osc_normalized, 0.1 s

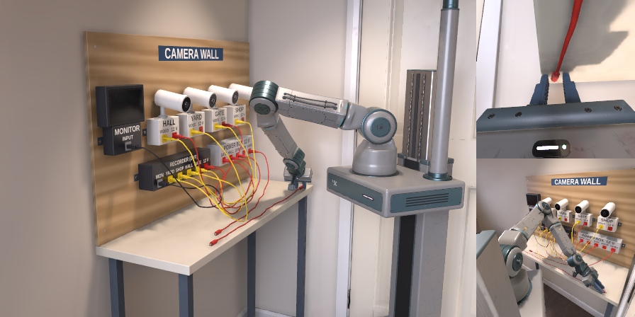R 100 -455 18, -45 -59 -67, 79 -61 0, 23. Base. Camera 1076 1418 542, -34 -92 -19, -94 35 0

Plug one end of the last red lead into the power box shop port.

[0.000, 0.000, 0.000, 0.000, 0.000, 0.000, 0.99, 0.000, 0.000, 0.000]
